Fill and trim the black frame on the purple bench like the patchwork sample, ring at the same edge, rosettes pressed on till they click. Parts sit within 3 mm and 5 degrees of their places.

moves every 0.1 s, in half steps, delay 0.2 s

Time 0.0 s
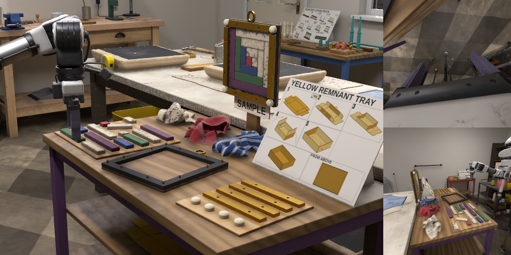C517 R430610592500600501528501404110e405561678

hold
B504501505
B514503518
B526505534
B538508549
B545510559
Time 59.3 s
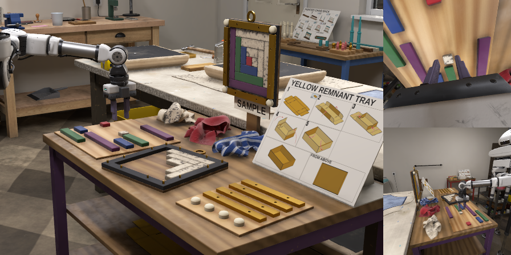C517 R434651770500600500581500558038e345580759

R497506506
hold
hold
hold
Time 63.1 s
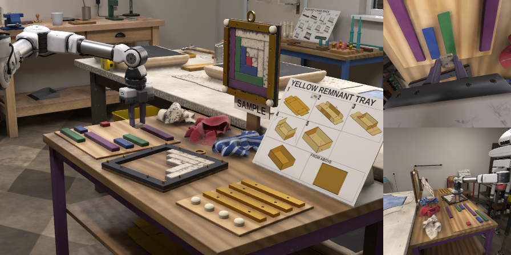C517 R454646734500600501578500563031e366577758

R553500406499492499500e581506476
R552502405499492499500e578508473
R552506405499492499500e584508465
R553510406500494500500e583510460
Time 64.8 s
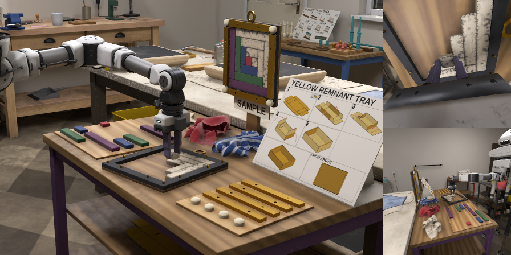C517 R486653678500600500569500573031e416583734

R493508498
R492514500501500499500
R492520500
R494518500
R499512501
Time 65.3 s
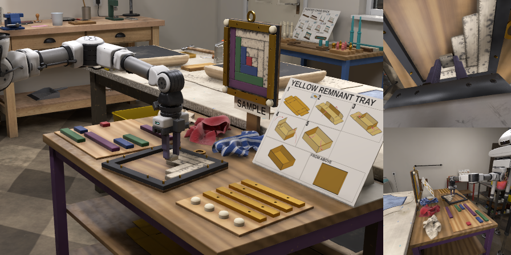C517 R485655678500600501569499573031e416583735

R501510501
R500512500
R503512500
R506510500
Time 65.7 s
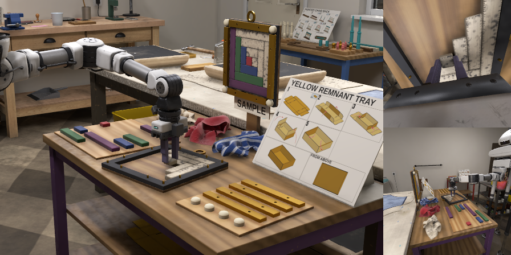C517 R484658678500600501569499573031e416585735

R508508500
R508504500
R504502499
R501500499500500500510
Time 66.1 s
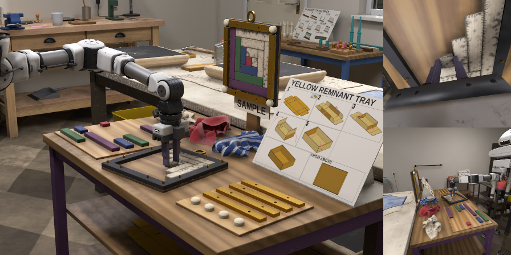C517 R485661678500600501569499573031e417586734

R500500500500500500507
hold
hold
hold
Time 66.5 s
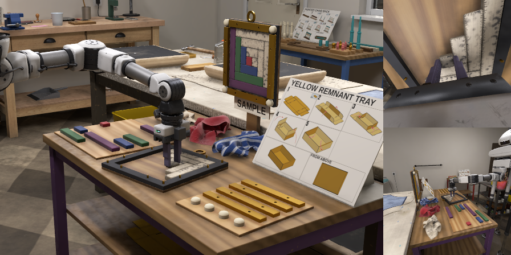C517 R486661678500600501569499573031e417586734

hold
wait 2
R500492500
R499482501
R494472511
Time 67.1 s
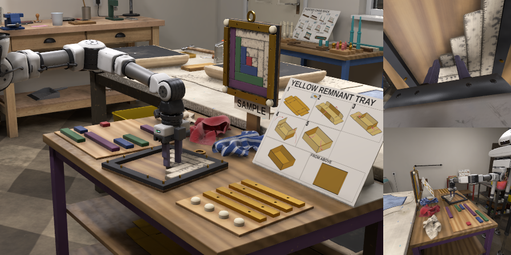C517 R486661678500600501569499573038e417586734

R487464525
R474462545500502500500
R461464565
R452470581500504500500
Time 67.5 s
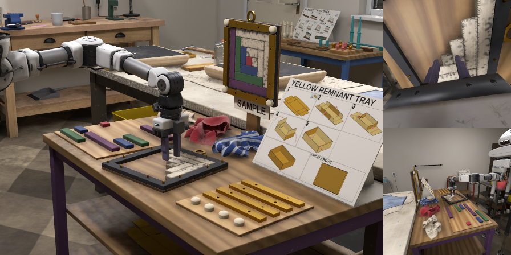C517 R484655681501600501569499573038e414583736

R449478589
R446482592500504500500
R446486592500504500500
R446490592501504501500
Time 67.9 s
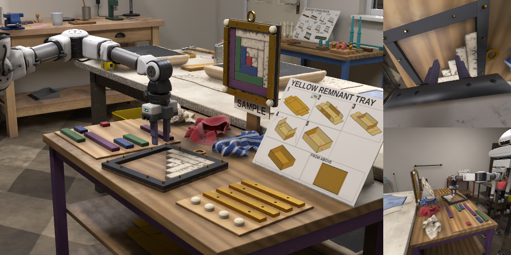C517 R474649697501600501570499571038e400578747

R446492592501506501500e415498531
R444492593500506500500e414504527
R444494593500504500500
R444498593499504501500
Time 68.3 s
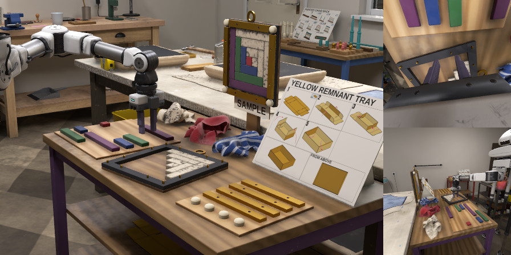C517 R462646717501600501573499568038e381577755

R446500592500506503500
R444500593501506501500
R444500593500506500500
R444502593500506500500
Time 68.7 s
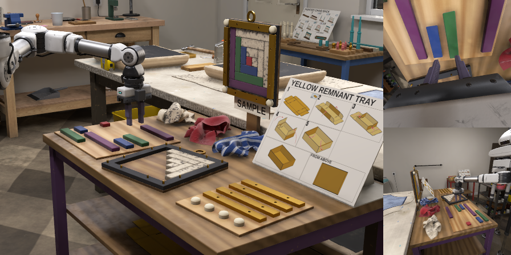C517 R451645735500600500575500566038e362577758

R446502592
R446504592501504501500
R444506593500506500500
R444508593500506500500
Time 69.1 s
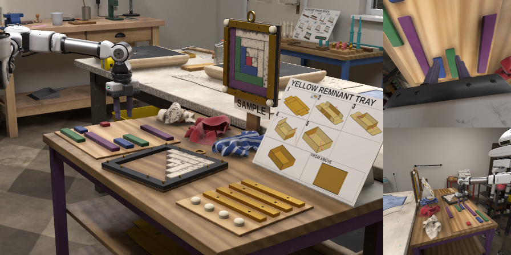C517 R437645758500600500578500562038e348577759

R444508593
R446510592501504501500
R446514589
R448516585501504499500
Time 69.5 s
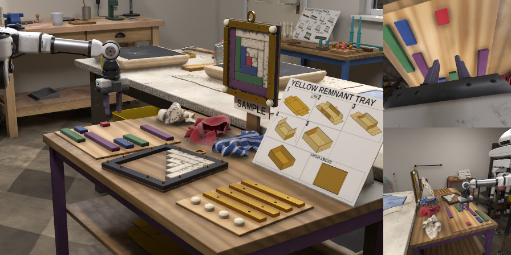C517 R427647776500600499580500559038e338579757

R454516577
R463516563501502501500
R471516548
R481514530
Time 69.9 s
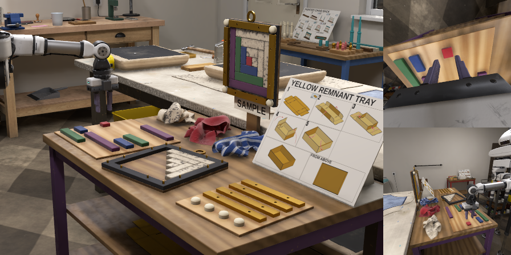C517 R415649795501600500582500557038e333582757

R489510518
R495506510
hold
hold
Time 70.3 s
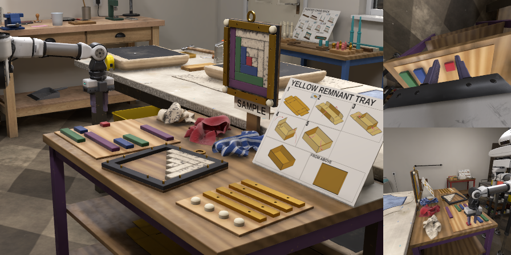C517 R409653805500600500582500557038e334584757

hold
hold
R503500494
R508502488
R515506478
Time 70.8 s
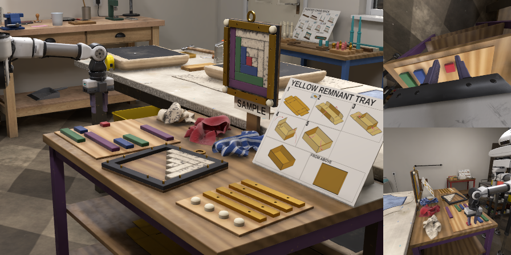C517 R409653805500600500582500557038e334584757

R520510468
R523518463
R524524464501500499500
R517528477
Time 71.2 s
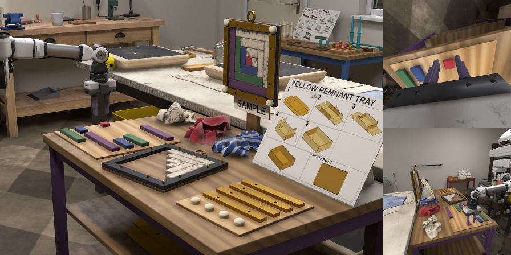C517 R411654802500600500582500557038e334584757

R506528489e501522501
R503522497
R500514500
R500506500
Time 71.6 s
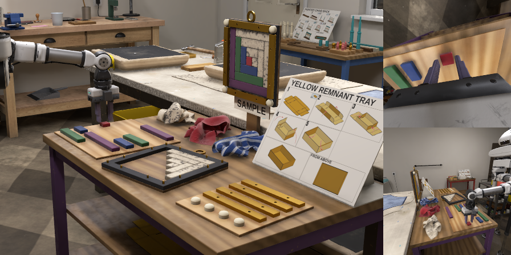C517 R415660795500600501582499557038e335587757

R500502500
R500500500500500500462
hold
hold
hold
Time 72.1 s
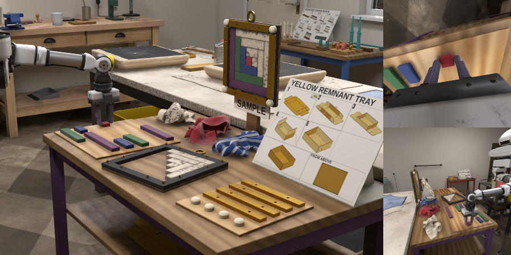C517 R415662795500600501582499557038e335588757

hold
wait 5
R500494500
R501484499
R503470494
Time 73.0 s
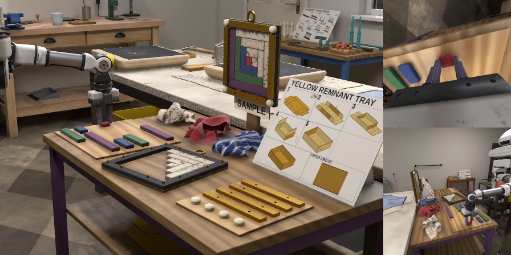C517 R415662795500600501582499557031e335588757

R508460485
R520458463500498500500
R534460442
R543466426499496501500
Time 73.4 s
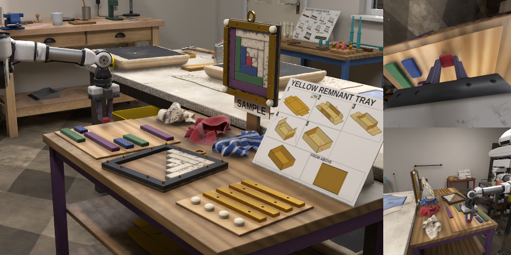C517 R416656794500600501582499557031e334585757

R548474416
R551480411500496500500
R553484409499496499500
R551488411499494499500
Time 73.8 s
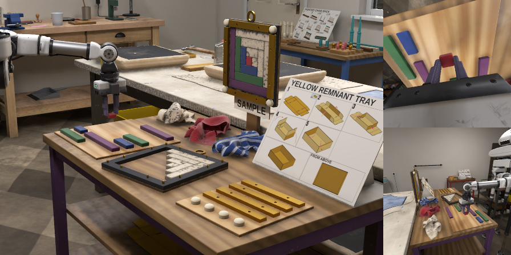C517 R425649778500600501581500559031e338580758

R551490411500494500500
R553492409499494501500
R551496408497494500500
R551498408499494499500
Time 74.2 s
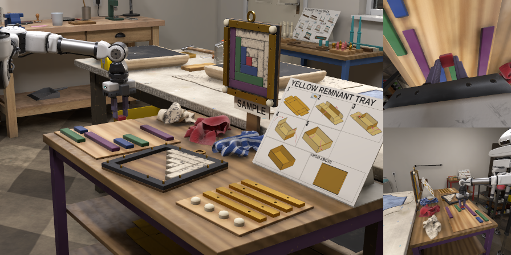C517 R436646759500600501578499562031e347578759

R553498409500496500500
R553500409500496500500
R551502408499494499500
R551502411499494499500
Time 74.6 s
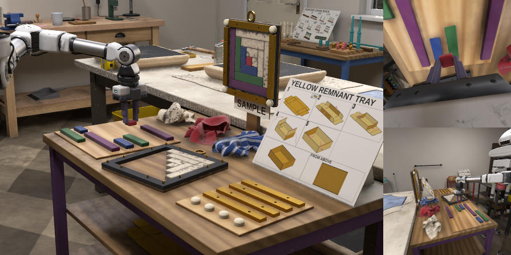C517 R448645739500600501576500565031e361576758

R551504411500494500500e579508483
R553506409500494500500
R551508408497494500500
R550510409
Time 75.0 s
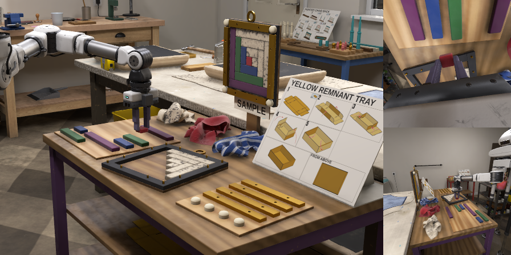C517 R459646719500600501573500569031e378577756

R550514412500496500500
R547516417
R541516426500498500500
R533516441499498499500
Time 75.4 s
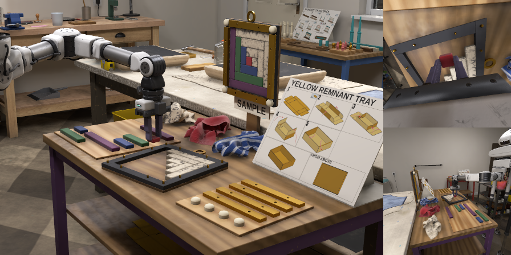C517 R471648699500600500570500571031e396579748

R526516455
R519514470
R511510482
hold
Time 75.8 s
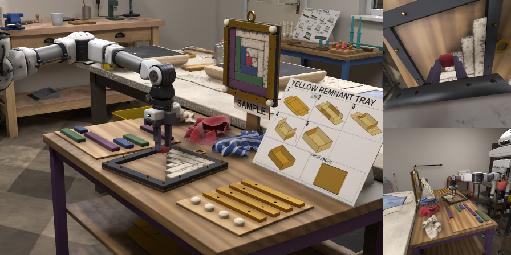C517 R479652686500600500569500572031e408581741

R500502500
hold
R500500500
hold
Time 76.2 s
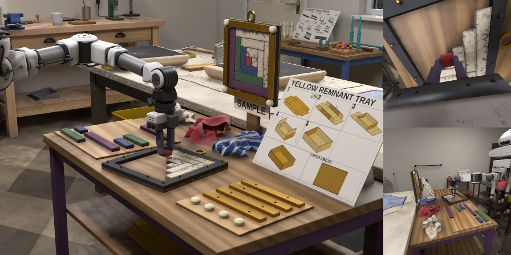C517 R480653683500600500569500572031e410582740

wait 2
R494504500
R492510500503498500500
R492516500
R493520498
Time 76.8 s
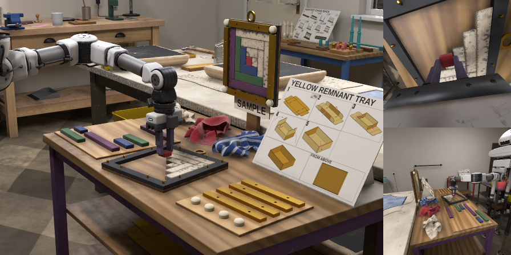C517 R480653683500600500569500572031e410582740

R494518500
R499514501
R500512500
R501510499
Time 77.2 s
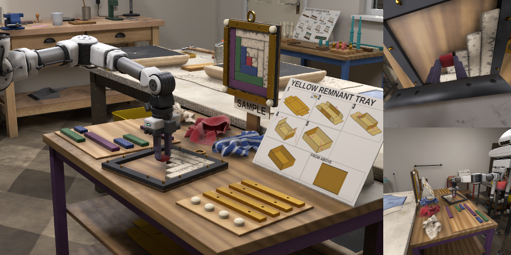C517 R478657683500600501569499573031e410583740

R503510500
R506512500
R507510499
R508504500
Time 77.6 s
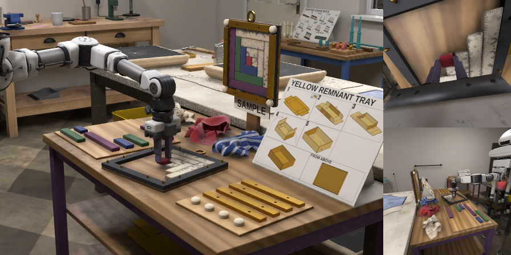C517 R478660683500600501568499573031e410584740

hold
R501500501500500500510
R500500500500500500507
hold
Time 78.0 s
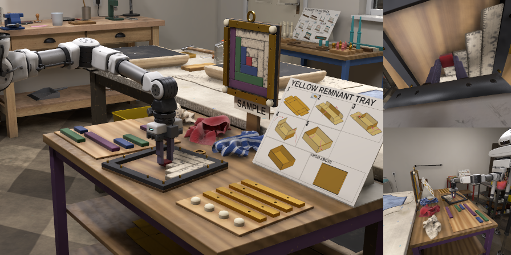C517 R480661683500600501569499573031e411585739

hold
hold
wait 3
R500492500
R499484501
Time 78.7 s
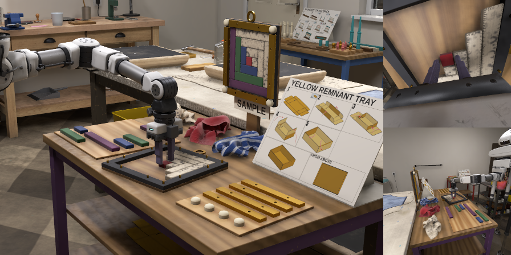C517 R480661683500600501569499573038e411585739

R492472510
R483462520
R467460538
R450464556500502500500
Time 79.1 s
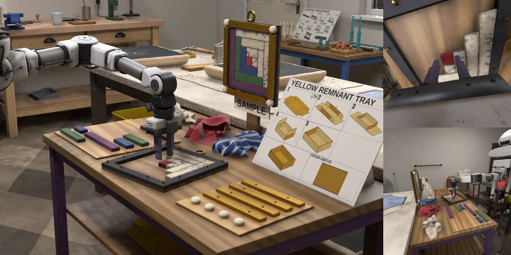C517 R479656685500600501569499573038e410583740

R438470569500504500500e421488547
R435476577500504500500e408488548
R432482580500504500500e407490541
R431486581500506500500e405492535
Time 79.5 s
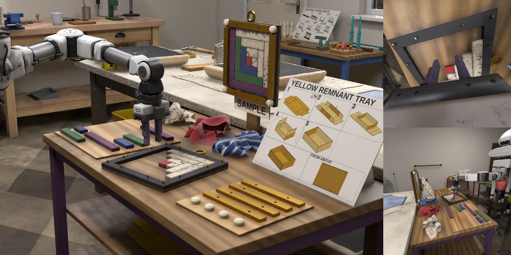C517 R469650695500600501570499572038e397579748

R431490581499506501500e402492529
R429492580499504501500
R429494580500504500500
R431496581501506501500
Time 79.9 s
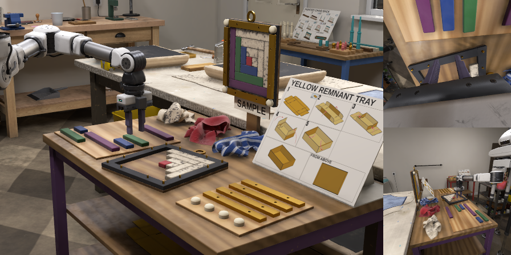C517 R452646715500600500573499569038e375576756

R431498581501506501500
R431500581500506500500
R428500581500506500500
R428502581501506501500
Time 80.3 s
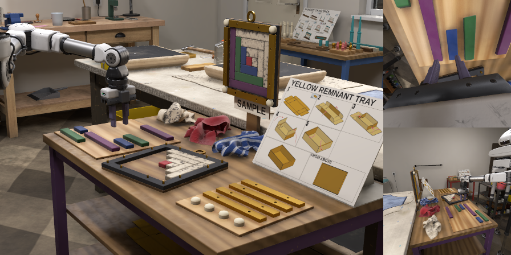C517 R438645731500600501575499566038e353575759

R431504581501506501500
R431504581500506500500
R429506580500506500500
R428508581e439514480
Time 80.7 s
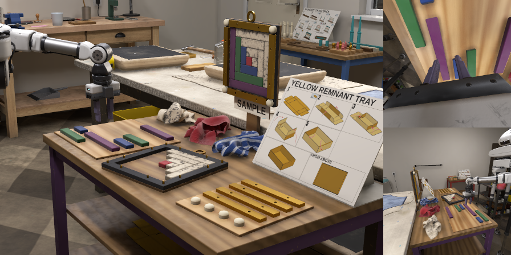C517 R421646750500600500579499562038e333575756

R431512581501504501500
R432514580500504500500
R435514575500504500500
R440516568
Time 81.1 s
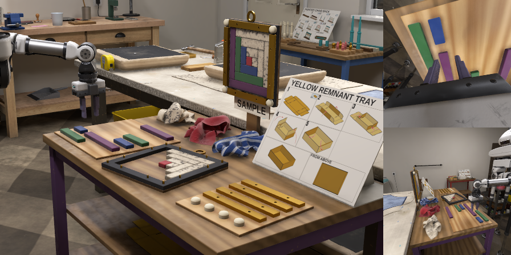C517 R405648768500600500581500559038e318578751

R452518554501502501500
R464518541
R476514527
R485510516
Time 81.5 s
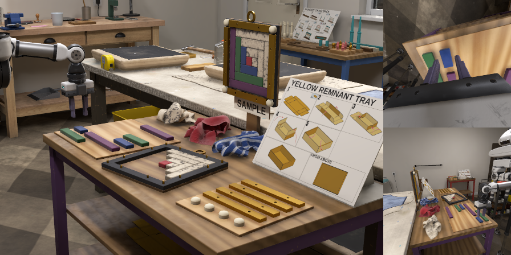C517 R393651781500600500582500557038e311580748

hold
hold
hold
hold
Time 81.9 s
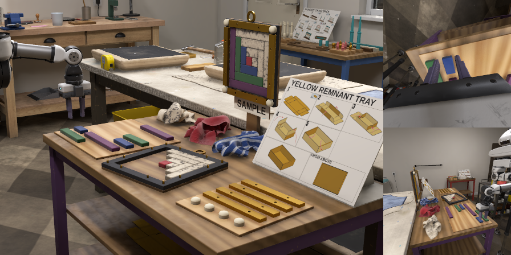C517 R390653784500600500582500557038e309581747

hold
R503502497
R508504490
R512508481
R516512472
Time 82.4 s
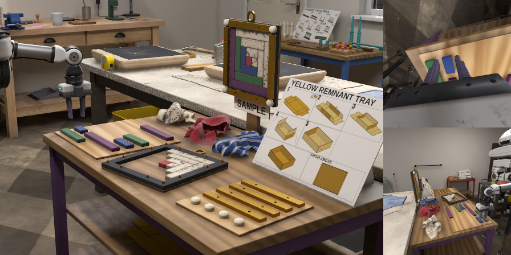C517 R391653784500600500582500557038e309581747

R519520467
R519526470501502499500
R512530481
R505528493
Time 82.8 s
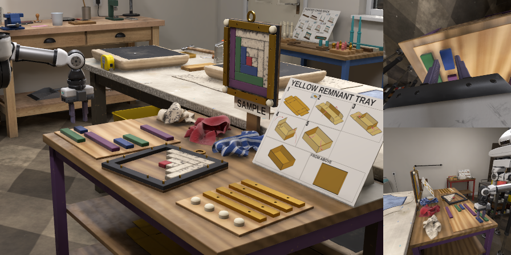C517 R394657778500600500582500557038e311582748

R501520499
R500512500
hold
R500502500
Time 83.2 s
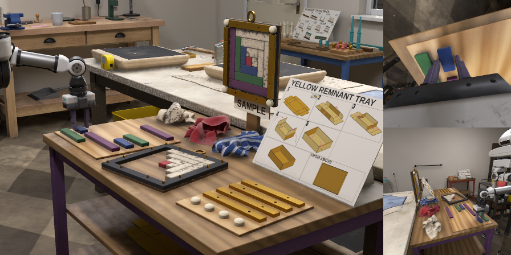C517 R396662776501600501582499557038e311585749

R500500500501500501462
hold
hold
hold
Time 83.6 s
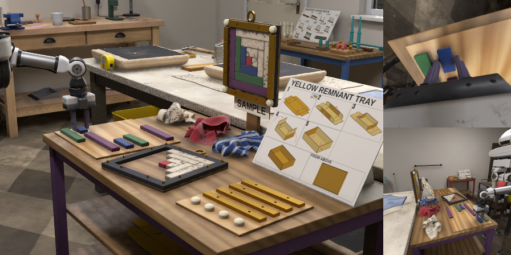C517 R396662776500600501582499557037e311585749

hold
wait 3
R500492500
R500484500
R504470496
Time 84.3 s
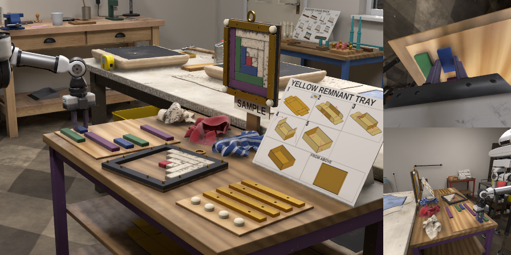C517 R395662776500600501582499557031e312585749

R511460488
R527456470499508499500
R545458454500516500500
R560466438499522501500e542492519
